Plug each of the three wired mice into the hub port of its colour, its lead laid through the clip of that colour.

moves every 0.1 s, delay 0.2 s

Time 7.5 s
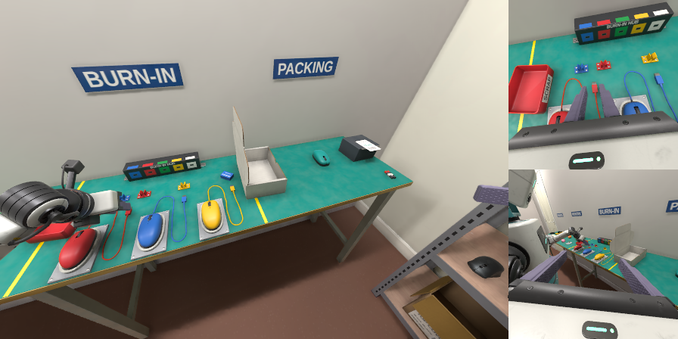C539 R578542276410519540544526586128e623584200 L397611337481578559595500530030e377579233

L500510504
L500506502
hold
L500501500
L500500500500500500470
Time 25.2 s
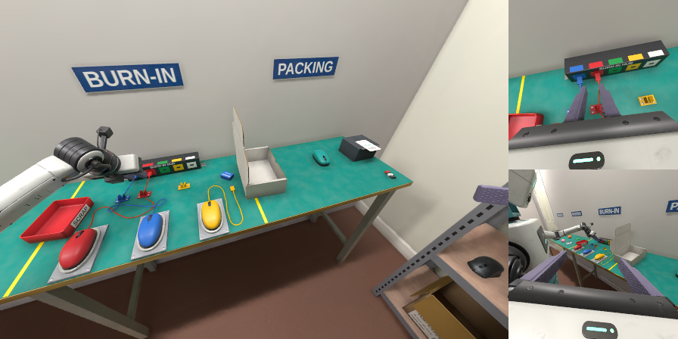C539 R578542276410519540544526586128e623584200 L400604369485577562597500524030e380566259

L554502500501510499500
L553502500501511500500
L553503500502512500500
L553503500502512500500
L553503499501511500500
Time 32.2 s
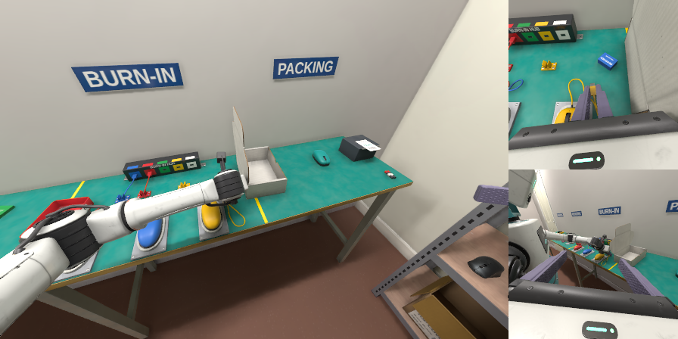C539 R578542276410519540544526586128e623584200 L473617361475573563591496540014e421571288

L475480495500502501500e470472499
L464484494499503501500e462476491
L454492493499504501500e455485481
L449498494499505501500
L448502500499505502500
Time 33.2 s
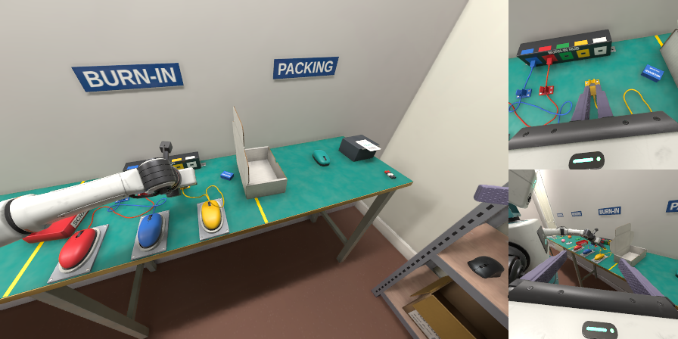C539 R578541276410519540544526586128e623584200 L437610365480573565595500530014e390557275

L493510523
L496514517
L497513511
L498509506
L499504503
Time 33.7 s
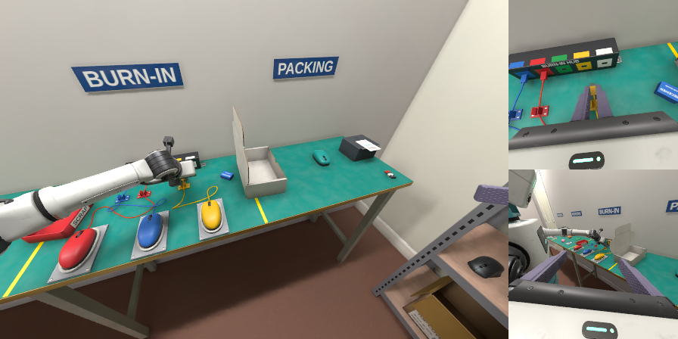C539 R578541276410519540544526586128e623584200 L432615378480573565595500530014e395559279

hold
hold
hold
L500500500
hold
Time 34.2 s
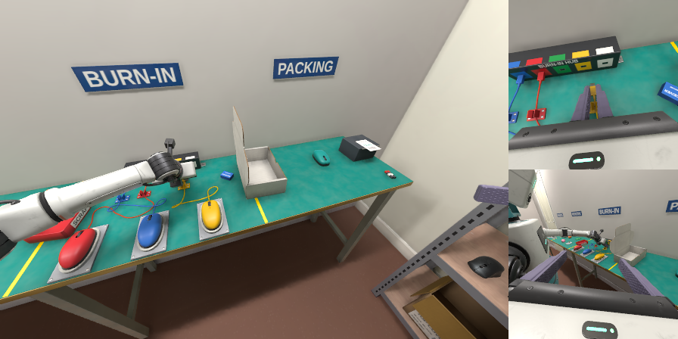C539 R578541276410519540544526586128e623584200 L432617380480573565596500530014e396560279

hold
hold
hold
L497499502e499495501
L494496505
L491492507
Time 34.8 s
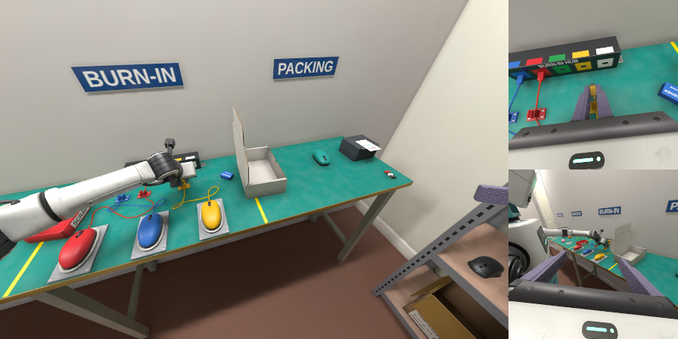C539 R578541276410519540544526586128e623584200 L432617380480573565596500530014e396560280

L490489507
L491488508
L492490509
L495494508
L496496508
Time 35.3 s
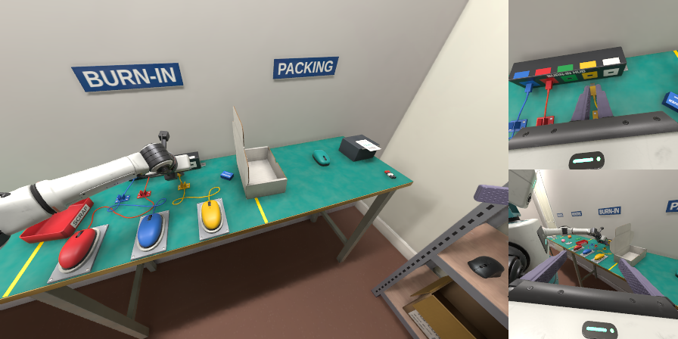C539 R578541276410519540544526586128e623584200 L427612384480573565595500530014e395557280

L497498508
L498500508
L498500507
L498500508
L497500509501500501500
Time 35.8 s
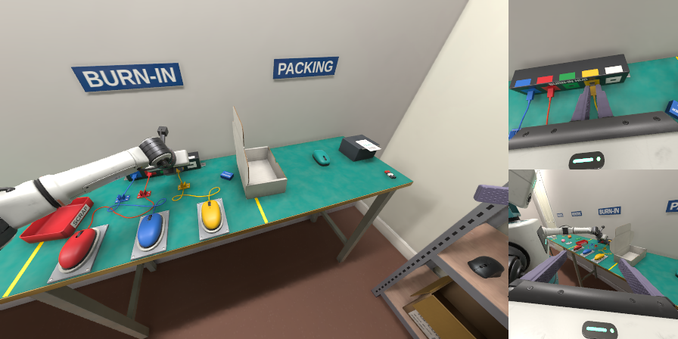C539 R578541276410519540544526586128e623584200 L425611388480573565595500530014e397556282

L496500512502500501500
L495500514503500501500
L495500515504500501500
L495500515
hold
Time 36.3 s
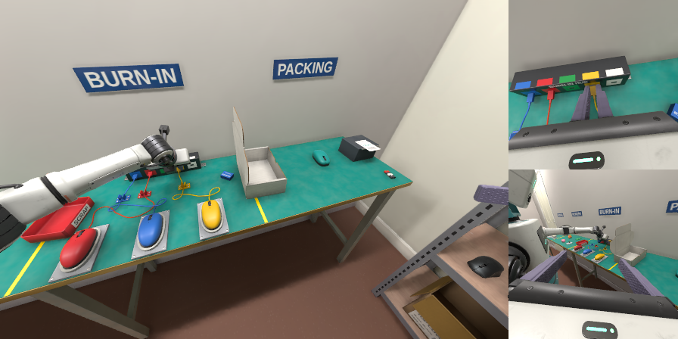C539 R578541276410519540544526586128e623584200 L425611390479574564595501530014e399556284

L497500509504501500500
L499500505503501500500
L500500502501501500500
L501499500
hold
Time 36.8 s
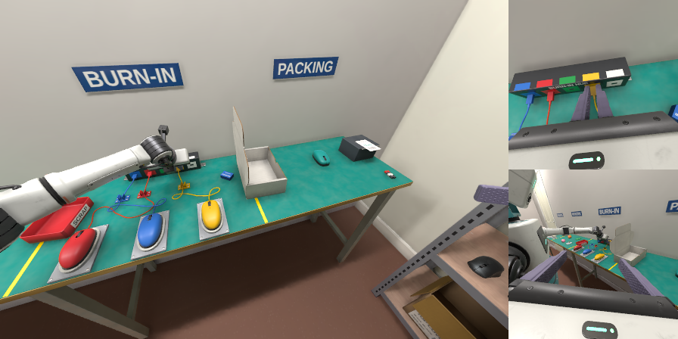C539 R578541276410519540544526586128e623584200 L424611390479573565595500530014e398556283

L501500500
hold
hold
L501500500500500500516
hold
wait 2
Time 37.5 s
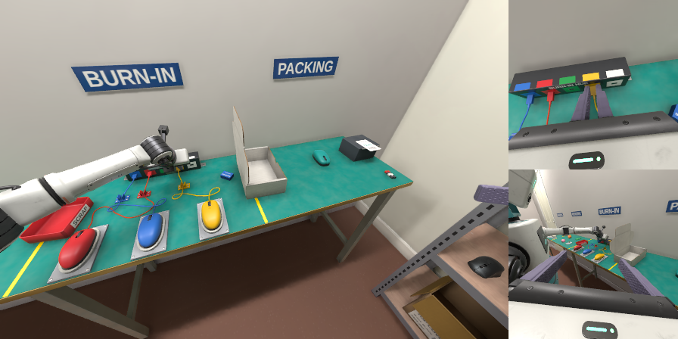C539 R578541276410519540544526586128e623584200 L424611390479573565595500530014e398556283

hold
L499500499
hold
hold
hold
L502494493500500500540
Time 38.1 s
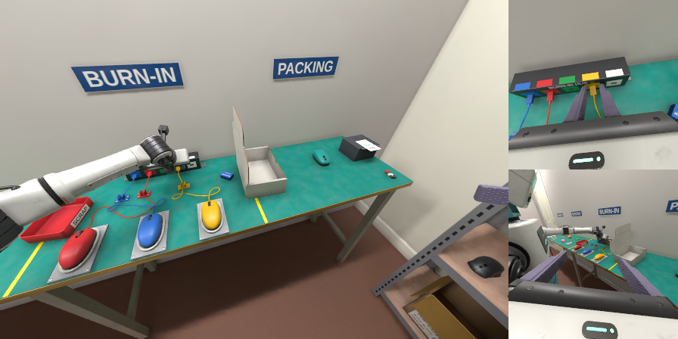C539 R578541276410519540544526586128e623584200 L425610390480573565596500530030e398556283

L505488485
L508483478499500499500
L511483471497500499500
L515484465496500499500
L518486461496500499500
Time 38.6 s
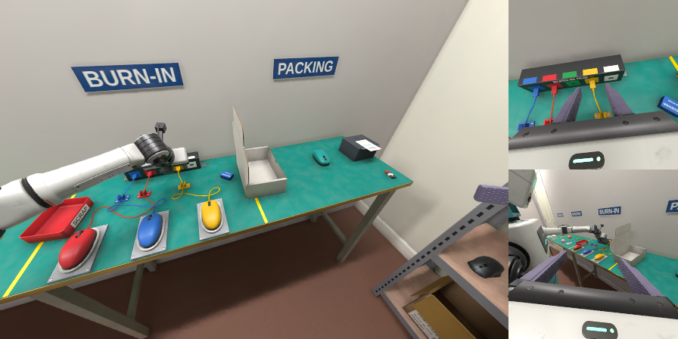C539 R578541276410519540544526586128e623584200 L427606384480573565596500529058e395554280

L518489461496500499500e492493494
L516492465497500499500e493492495
L513494471497499499500e496495497
L511496477
L508497483
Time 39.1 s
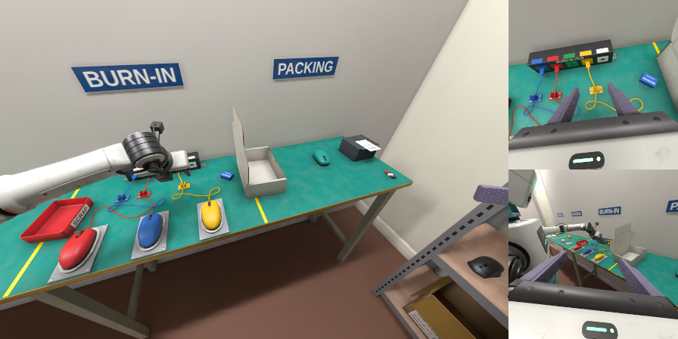C539 R578542276410519540544526586128e623584200 L436599362482578560596500529070e389551276

L505498488499500500500
L503498493
L502499497
L501500499
hold
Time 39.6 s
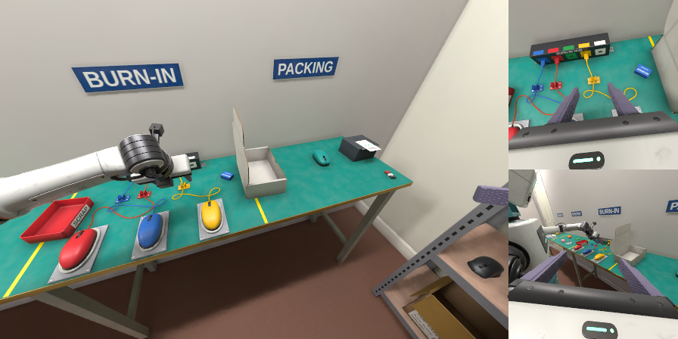C539 R578542276410519540544526586128e623584200 L439598355482579559595500530070e388551275

hold
hold
hold
hold
hold
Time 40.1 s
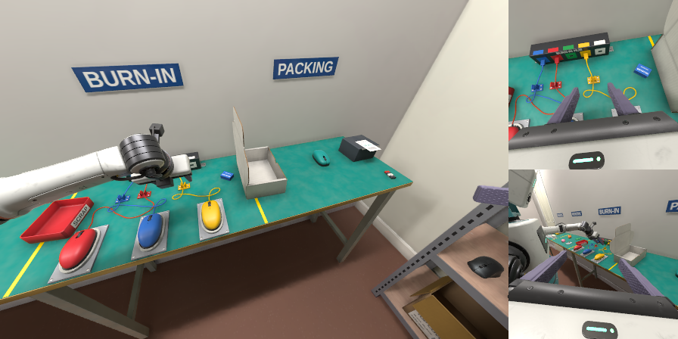C539 R578542276410519540544526586128e623584200 L439598355482579559595500530070e388551275

hold
hold
hold
hold
hold
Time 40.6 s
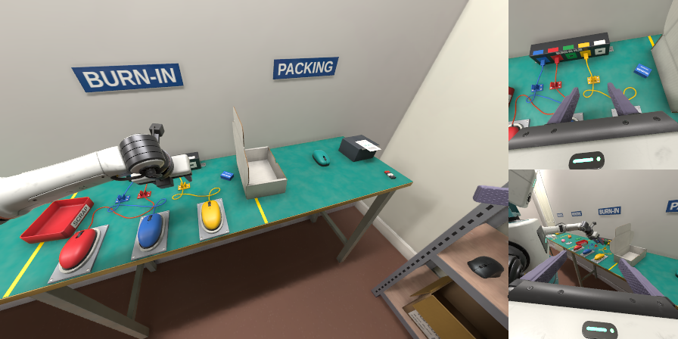C539 R578542276410519540544526586128e623584200 L439598355482579559595500530070e388551275

done
